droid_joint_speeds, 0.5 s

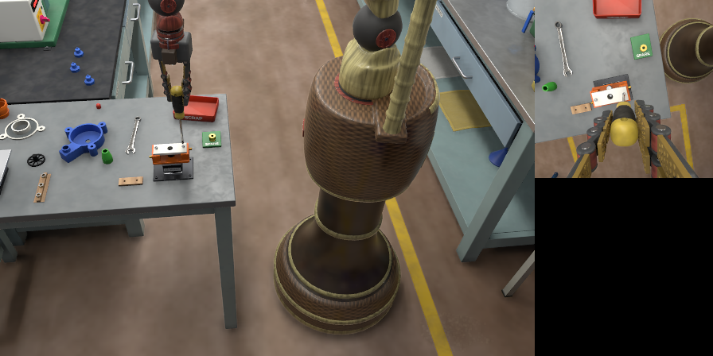R joints -19 7 29 94 -1 49 -72, 546 176 1133, 2 -1 -100, -100 -3 -2, 31. Torso joints 338. Base. Camera 232 1213 1974, 5 -67 -74, -100 -9 2

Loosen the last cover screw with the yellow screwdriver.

[0.00, -0.01, 0.00, 0.01, 0.03, 0.01, 2.22, 1.00, 0.000, 0.000, 0.000, 0.000]
